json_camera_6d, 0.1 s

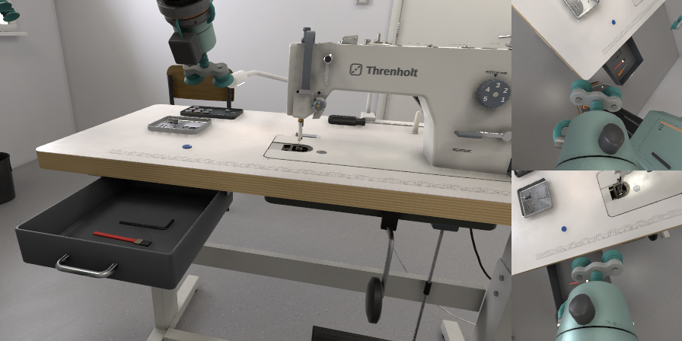R -73 -141 533, 13 59 80, 96 13 -25, 40. L -491 -312 683, 50 84 20, 33 3 -94, 40. Camera 996, 2 -93 -37
{"right": {"position": [-0.073, -0.141, 0.533], "rotation": [0.253, -0.797, 0.548, 0.959, 0.133, -0.249], "gripper": 0.040}, "left": {"position": [-0.491, -0.312, 0.683], "rotation": [0.802, -0.539, 0.258, 0.326, 0.033, -0.945], "gripper": 0.040}}

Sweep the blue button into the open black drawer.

{"right": {"position": [-0.080, -0.144, 0.570], "rotation": [0.082, -0.808, 0.583, 0.987, -0.015, -0.160], "gripper": 0.040}, "left": {"position": [-0.491, -0.313, 0.682], "rotation": [0.802, -0.539, 0.257, 0.326, 0.033, -0.945], "gripper": 0.040}}
